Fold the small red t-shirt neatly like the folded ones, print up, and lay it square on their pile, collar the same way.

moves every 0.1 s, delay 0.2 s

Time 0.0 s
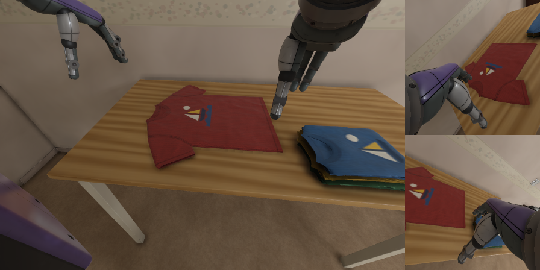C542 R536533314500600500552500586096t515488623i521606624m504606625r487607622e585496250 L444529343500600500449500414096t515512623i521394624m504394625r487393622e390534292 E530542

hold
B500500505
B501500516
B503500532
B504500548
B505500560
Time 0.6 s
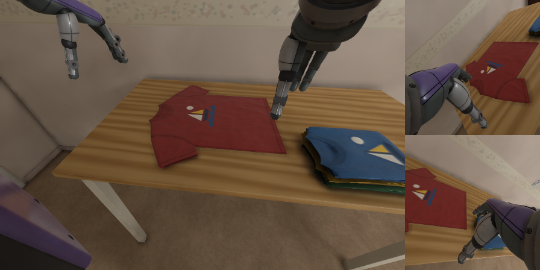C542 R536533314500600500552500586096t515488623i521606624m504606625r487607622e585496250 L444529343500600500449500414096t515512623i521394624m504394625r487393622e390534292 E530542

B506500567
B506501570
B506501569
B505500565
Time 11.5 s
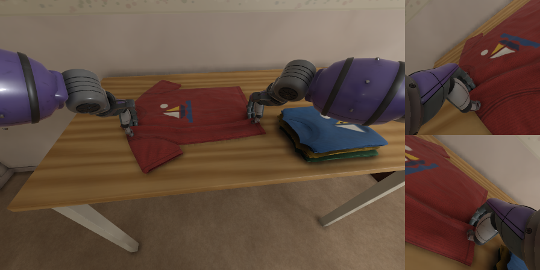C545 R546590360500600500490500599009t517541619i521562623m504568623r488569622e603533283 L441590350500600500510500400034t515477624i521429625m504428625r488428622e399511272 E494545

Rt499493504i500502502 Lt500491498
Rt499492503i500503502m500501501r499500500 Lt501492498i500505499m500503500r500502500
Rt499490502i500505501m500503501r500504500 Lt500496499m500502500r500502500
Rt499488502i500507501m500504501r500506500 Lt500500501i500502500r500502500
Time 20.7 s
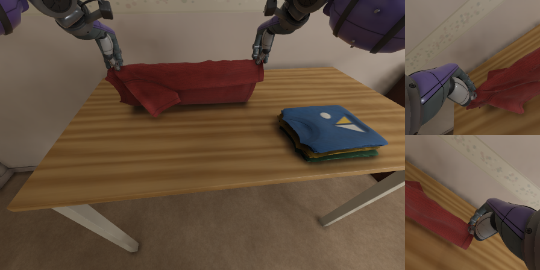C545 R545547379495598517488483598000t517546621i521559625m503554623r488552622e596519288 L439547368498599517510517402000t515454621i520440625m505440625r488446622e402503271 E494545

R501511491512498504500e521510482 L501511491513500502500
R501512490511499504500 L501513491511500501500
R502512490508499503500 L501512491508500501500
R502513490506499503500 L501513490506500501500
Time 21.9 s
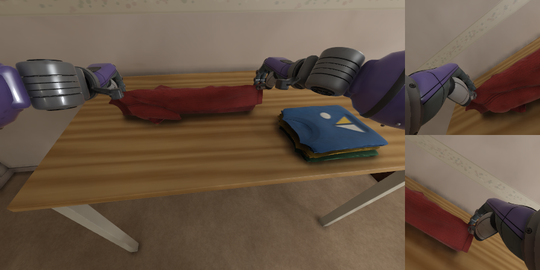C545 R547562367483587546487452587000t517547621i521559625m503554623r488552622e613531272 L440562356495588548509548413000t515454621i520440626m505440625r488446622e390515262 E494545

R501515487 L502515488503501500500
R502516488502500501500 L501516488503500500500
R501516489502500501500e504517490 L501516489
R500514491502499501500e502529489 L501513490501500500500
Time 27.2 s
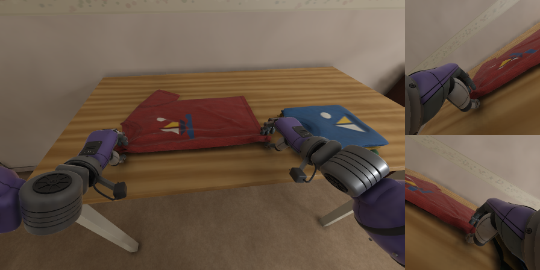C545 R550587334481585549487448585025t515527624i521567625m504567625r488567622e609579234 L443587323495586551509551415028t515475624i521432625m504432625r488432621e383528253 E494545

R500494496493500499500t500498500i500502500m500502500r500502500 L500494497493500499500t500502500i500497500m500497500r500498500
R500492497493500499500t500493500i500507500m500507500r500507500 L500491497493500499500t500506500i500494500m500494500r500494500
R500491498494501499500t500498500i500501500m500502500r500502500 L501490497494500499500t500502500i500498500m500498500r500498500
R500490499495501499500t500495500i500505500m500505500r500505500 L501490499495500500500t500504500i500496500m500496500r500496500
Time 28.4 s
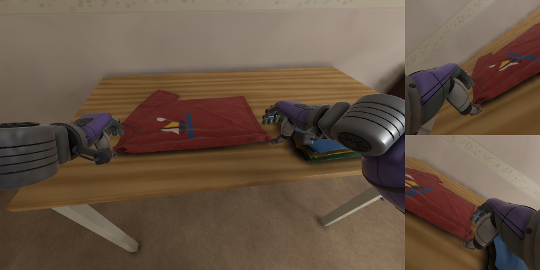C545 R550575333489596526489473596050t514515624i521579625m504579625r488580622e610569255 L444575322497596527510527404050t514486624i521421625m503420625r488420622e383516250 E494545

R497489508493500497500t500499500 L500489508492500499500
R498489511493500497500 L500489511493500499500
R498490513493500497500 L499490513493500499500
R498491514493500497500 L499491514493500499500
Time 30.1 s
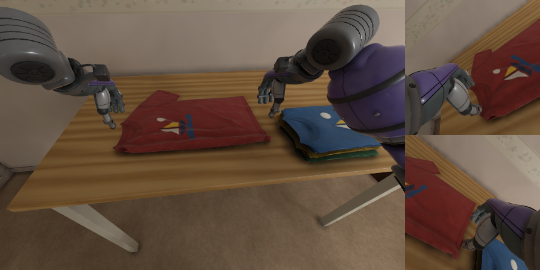C545 R548566346500600500490500599052t515513624i521580625m504580625r488581622e598558280 L443565335500600500510500401052t514486624i521420625m503420625r488419622e391505259 E494545

B549492500
R500501502 B550491500
L500500500 B545492499
B532494499
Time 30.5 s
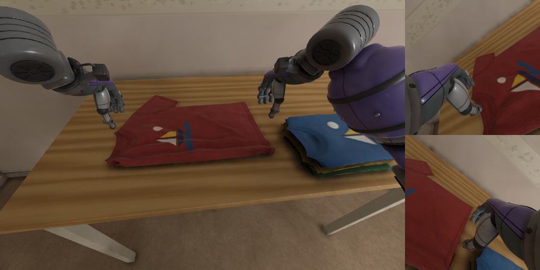C545 R548566346500600500490500599052t515513624i521580625m504580625r488581622e598558280 L442565335500600500510500401052t514486624i521420625m503420625r488419622e391505259 E494545

B516497500
hold
hold
hold
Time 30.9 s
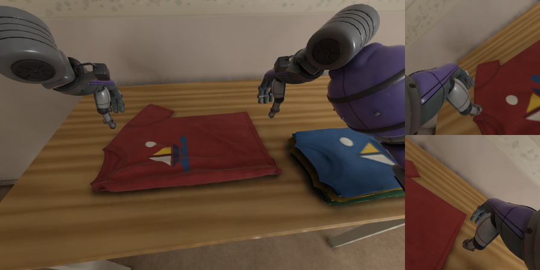C545 R548566346500600500490500599052t515513624i521580625m504580625r488581622e598558279 L442566335500600499510499401052t514486624i521420625m503420625r488419622e391505258 E494545

hold
hold
hold
R498504501 L499504501
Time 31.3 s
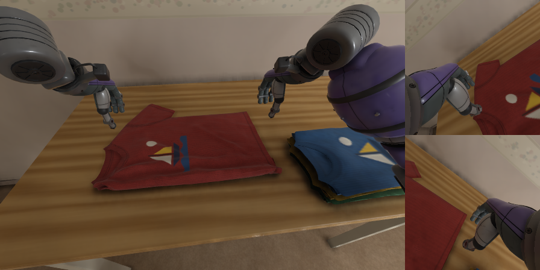C545 R548566346500600500490500599052t515513624i521580625m504580625r488581622e598558280 L442566335500600500510500401052t514486624i521420625m503420625r488419622e391505259 E494545

R496508504 L497508503
R494511505 L496511504
R493511506 L496511505
R493513506 L496513505
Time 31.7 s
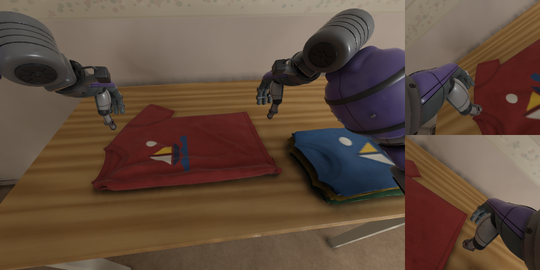C545 R547568347500600500490500599052t515513624i521580625m504580625r488581622e597560281 L442568336500600500510500401052t514486624i521420625m503420625r488419622e391506259 E494545

R493514506 L496514505
R493515506 L495515506
R493515506 L496515505
R494514506 L497514504
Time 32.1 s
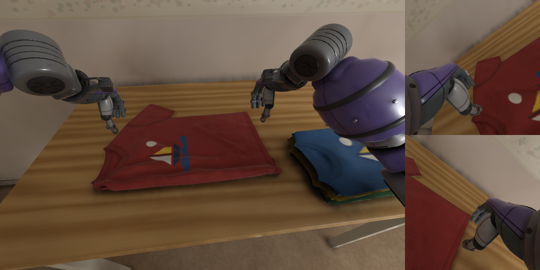C545 R544572349500600500490500599052t515513624i521580625m504580625r488581622e595561281 L440573338500600500510500401052t514486624i521420625m503420625r488419622e391508260 E494545

R494514505 L496514504
R495514504 L497514504
R496513503 L497513503
R497512502 L499512502
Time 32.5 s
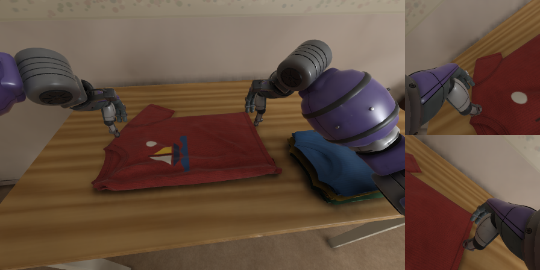C545 R541579352500600500490500599052t515513624i521580625m504580625r488581622e593564281 L438579340500600500510500401052t514486624i521420625m503420625r488419622e391510262 E494545

R499511501 L499511501
R500510501 L500510500
R500509500e498506497 L500509500
R500508500 L500508500
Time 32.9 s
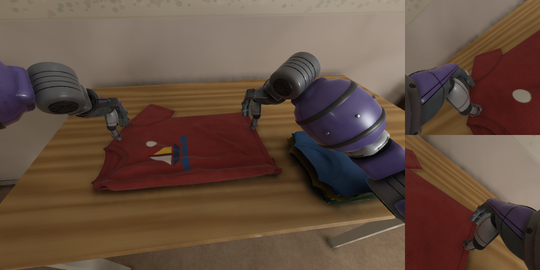C545 R540584353500600500490500599052t515513624i521580625m504580625r488581622e593566280 L438584341500600500510500401052t514486624i521420625m503420625r488419622e391512263 E494545

R500508500 L500507500
R500506500 L500506500
R500505500 L500505500
R500504500 L500504500
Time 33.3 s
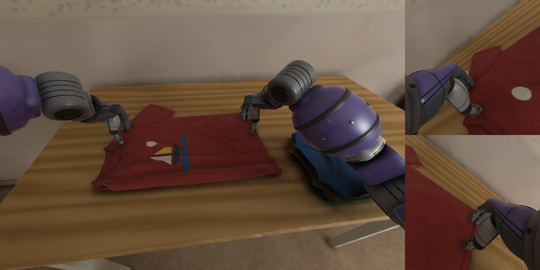C545 R540588353500600500490500599052t515513624i521580625m504580625r488581622e592568279 L438588341500600500510500401052t514486624i521420625m503420625r488419622e392514264 E494545

R500504500 L500503500
hold
hold
hold
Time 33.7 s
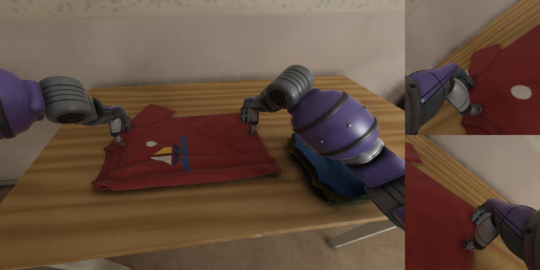C545 R540590353500600500490500599052t515513624i521580625m504580625r488581622e593569279 L438590341500600500510500401052t514486624i521420625m503420625r488419622e392515265 E494545

Re507489502
Re515477504
Re516472504
Rm501500500e514472504
Re512472503
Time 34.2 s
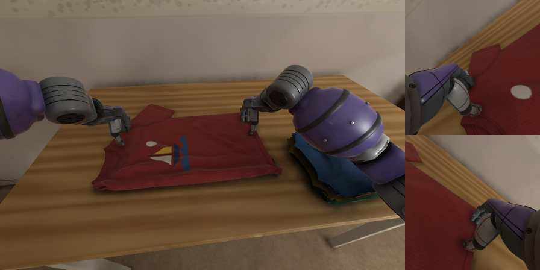C545 R540590353500600500490500599052t515513624i521580625m504580625r488581622e596564279 L438589341500600500510500401052t514486624i521420625m503420625r488419622e392515265 E494545

Re510473503 L500501500
Re508473503
Re507473503
Re505475503 Lm501500500
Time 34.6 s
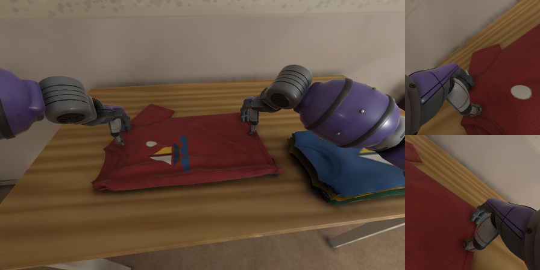C545 R540590353500600501490500599052t515513624i521580625m505580625r488581622e602549281 L438590341500600500510500401052t514486624i521420625m503420625r488419622e392515265 E494545

Rm499500500e503476503
Re502476503
Re501477503
Rt500501500
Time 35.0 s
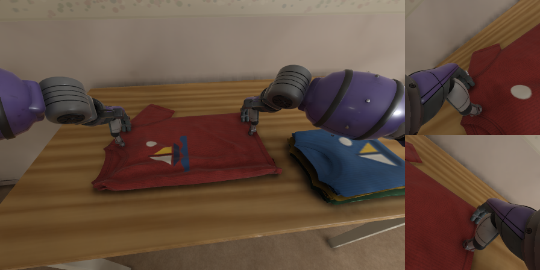C545 R540590353500600500490500599052t515513624i521580625m504580625r488581622e603538283 L438590341500600500510500401052t514486624i521420625m504420625r488419622e392515265 E494545

hold
Lm499500500
hold
hold
R500501499r500498500 Lr500502500
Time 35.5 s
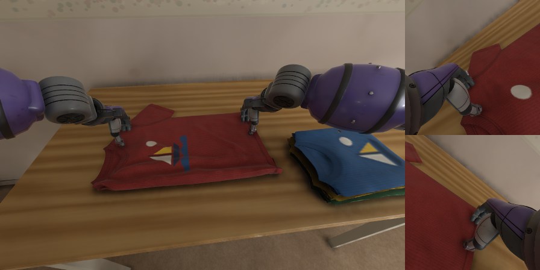C545 R540589353500600500490500599052t515513624i521580625m504580625r488581622e603535283 L438589341500600500510500401052t514486624i521420625m504420625r488419622e392515265 E494545

R500501498t500507500i500496500m500498500r500494500 L500501499t501493500i500504500m500502500r500506500
R500501498t501517498i500491499m500495499 L500501498t501484498i500509499m501504499
R500501498t502527494i500484498m500491499 L500501497t502473495i500515498m501508499
R500501498t503532490i499481496m501489498r500496500 Lt503468491i500519496m501511498r500504500
R500501498t501519494i499487497m500490498r500493500 L500500498t502480494m500510499r500506500
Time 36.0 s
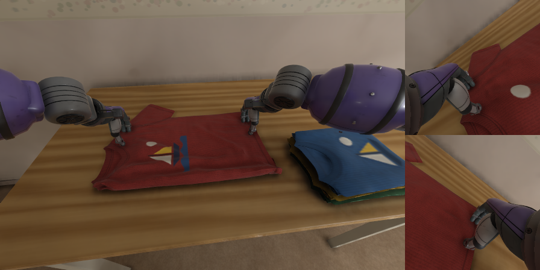C545 R540589352500600500490500599043t515519624i521577625m504578625r488576622e604535283 L438590341500600500510500401043t515481624i521423625m504421625r488424622e392515264 E494545

R500500498t500503500i500495499m500494499r500492500 Lt500495499i500506499r500508500
R500500498t499494504i500500501m500497501r500493500 L500500498t499505503i500500501m500504500r500507500
Rt499490504i500502501m500500501r500497500 L501500498t499510504i500498502m500500501r500503500
R501500498t499486504i500506502m500503501r500502500 L501500498t499515505i500494502m500498501r500498500
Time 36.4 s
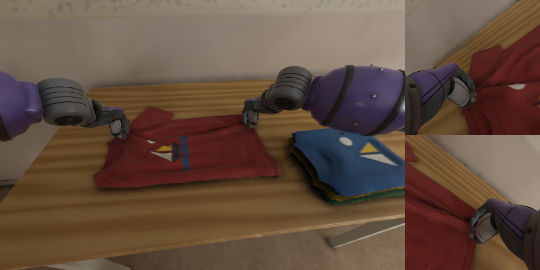C545 R540590351500600500490500599004t517545618i520561622m504567623r488569622e604535282 L438590340500600500510500401003t517454618i521439622m504433623r488430622e391515264 E494545

Rt499484503i501509502m500504501r500505500 L500500498t499518504i500491502m500496501r500495500
R500500498t499489503i501506502m500502502r500503500 L500500498t499512503i500494501m500498501r500498500
R500500498i501504501m500501501
R500501498t500499501i500500501m500498501r500498500 L500501498t499501501i500501501m500501501r500502500
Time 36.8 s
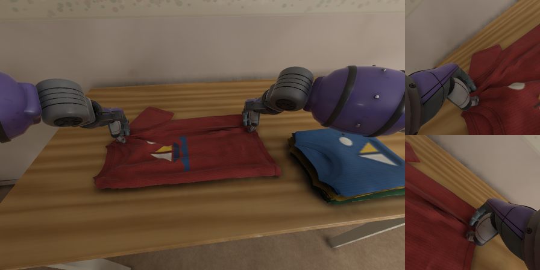C545 R540590351500600501490499599025t516529623i521567625m504569624r488569622e605535282 L438590339500600500510500401025t516471623i521433625m504431624r488430622e391515263 E494545

R500501498t500505500i500498500m500498500r500494500 Lt500496499i500501500m499500500r500505500
R500501498t501512497i499494499m500496499 L500501498t501488497i500505499m500502499
R501501498t502520494i499489497m500494498r500495500 L501501498t502480494i500510497m500505498r500504500
R501501498t502522492i499487496m500493497r500497500 L501500498t502475492i499514496m500508498
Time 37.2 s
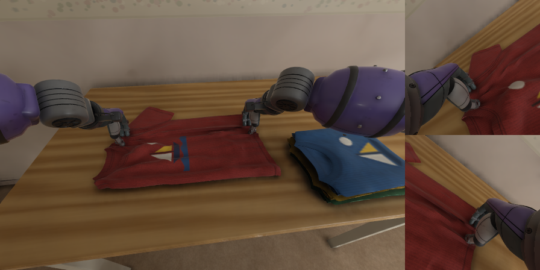C545 R540589350500600501490499599026t515527624i521568626m504568626r488568622e605535281 L438589338500600500510500401027t515473624i521432626m504431625r488432622e391515263 E494545

R500501498i500490497 L500500498t503474489i499515495m500509498
R500500498t501512496i500492498m500495499r500498500 L500500498t502481491i499512496m500508498r500502500
R500500498t501511496r500498500 L500500498t502484492r500504500
Rt502515493i500488496m500495499r500497500 L500500498t502486493r500504500
